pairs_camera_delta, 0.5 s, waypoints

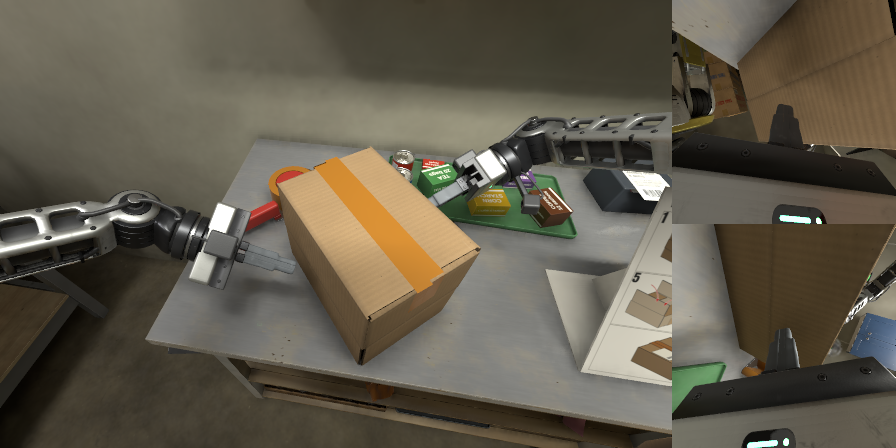R 159 -30 531, -85 51 15, -25 -13 -96, 0. L -74 63 454, 91 33 26, 29 -94 19, 0. Base. Head -6 50. Camera 1343, 0 -64 -77

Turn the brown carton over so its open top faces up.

R: position x=-4 y=+2 z=-1 rotation rx=+0.2 ry=+0.0 rz=+0.1 | L: position x=+8 y=-3 z=+2 rotation rx=-0.1 ry=+0.2 rz=-0.1 grip=+1 | base forward=+0 left=+0 turn_left=+0.0 | head pan=+0.2 tilt=-0.1
